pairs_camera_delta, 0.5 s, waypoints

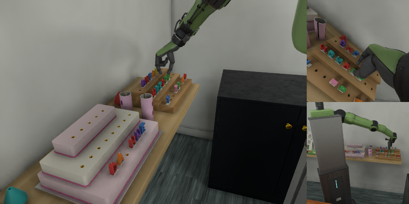R 51 -139 1010, 5 89 44, -97 -6 23, 10, tips 15 29 124, 15 65 125, 6 44 74, -10 40 66. Base. Camera 478, -4 -88 -48

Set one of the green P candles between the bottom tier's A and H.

position x=+2 y=+34 z=+18 rotation rx=+2.6 ry=+7.7 rz=+4.2 grip=+1 thumb thumb_x=+0 thumb_y=+0 thumb_z=+0 index index_x=-1 index_y=-1 index_z=+0 middle middle_x=+0 middle_y=+0 middle_z=+0 ring ring_x=+0 ring_y=+0 ring_z=-1 | base forward=+0 left=+0 turn_left=+0.0
